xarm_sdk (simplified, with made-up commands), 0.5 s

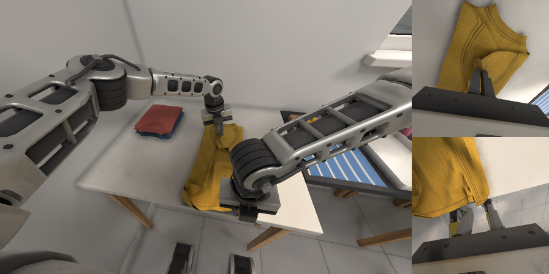R 251 -62 57, 0 -12 -99, -1 -99 12, 32. L 556 27 39, 4 -20 -98, 25 -95 21, 5. Base. Camera 120 14 439, 70 12 -70, 17 -99 0
right.set_servo_cartesian([250.7, -62.4, 56.5, 173.2, 0.1, -0.7])
right.set_gripper_position(247)
left.set_servo_cartesian([556.0, 26.8, 39.2, 168.0, 0.9, 14.8])
left.set_gripper_position(38)
base.move(0.0, 0.0, 0.0)

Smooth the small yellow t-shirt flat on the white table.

right.set_servo_cartesian([250.2, -64.5, 38.1, 174.7, -0.2, -0.7])
left.set_servo_cartesian([555.2, 31.9, 32.9, 168.0, 0.9, 15.0])
left.set_gripper_position(53)
